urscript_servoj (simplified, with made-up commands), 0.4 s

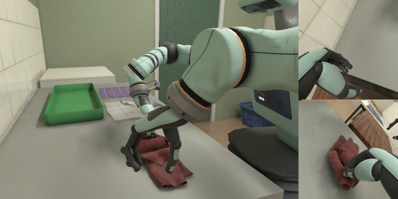R joints 103 49 -83 93 140 -62 -33, 513 -4 58, 0 1 -100, -23 97 1, 0, tips 13 48 102, 17 59 105, 3 58 104. L joints 86 102 -62 119 108 -62 41, 525 310 142, 0 0 -100, -94 34 0, 40, tips 13 -13 104, 18 -66 106, 4 -66 105. Torso joints 135. Base. Camera 554 628 346, -7 -96 -28, -100 7 0
right: servoj([1.7994, 0.8563, -1.4428, 1.6144, 2.4484, -1.0904, -0.5695])
right: rq_move(255)
right: set_thumb([0.013, 0.048, 0.102])
right: set_index([0.017, 0.059, 0.105])
right: set_middle([0.003, 0.058, 0.104])
left: servoj([1.5034, 1.7720, -1.0870, 2.0726, 1.8833, -1.0896, 0.7231])
left: rq_move(130)
left: set_thumb([0.013, -0.013, 0.104])
left: set_index([0.018, -0.066, 0.106])
left: set_middle([0.004, -0.066, 0.105])
set_torso([0.135])
set_base([0.000, 0.000, 0.0000])

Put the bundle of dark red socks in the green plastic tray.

right: servoj([1.8858, 0.7768, -1.4563, 1.5885, 2.4777, -1.0917, -0.5109])
right: set_thumb([0.017, 0.070, 0.088])
right: set_index([0.017, 0.039, 0.098])
right: set_middle([0.004, 0.051, 0.102])
left: servoj([1.5007, 1.7705, -1.0888, 2.0719, 1.8802, -1.0865, 0.7223])
left: rq_move(129)
